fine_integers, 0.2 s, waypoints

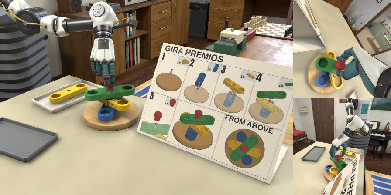R 617 -395 141, 1 1 -100, 22 -97 0, 34, tips 15 22 124, 24 71 125, 7 72 125, -10 40 66, -21 39 59. Base. Camera 885 -1312 544, -14 89 -44, 99 15 0
61703,-39488,14059,-31172,-3511,-110,3431,1512,2219,12431,2403,7127,12521,657,7173,12515,-970,3993,6581,-2092,3885,5900,0,0,0

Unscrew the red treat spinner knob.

61609,-39544,14134,-31341,-2389,58,3566,1493,2139,12420,2403,6980,12518,655,7270,12500,-974,3979,6564,-2059,3893,5920,4,-11,2
